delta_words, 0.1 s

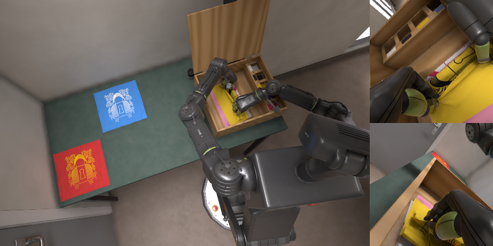R 244 1153 447, -24 97 -8, -90 -26 -34, 0, tips 14 40 124, 21 51 126, 2 49 126, -12 48 122, -28 50 109. L 184 1154 603, -24 97 -9, -92 -26 -31, 0, tips 15 -39 125, 21 -51 126, 4 -48 126, -12 -48 122, -28 -50 110. Base. Camera 1194, -3 95 32, 100 3 0

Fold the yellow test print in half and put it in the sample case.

R left 3 near 2 tipaway 1 tipright 2 open 15t501487500i500514501m501518500r500518500l499521501 L left 3 up 1 near 1 tipaway 1 tipright 2 open 15t500512499i500483500m500480501r499479500l499480501 B500500500
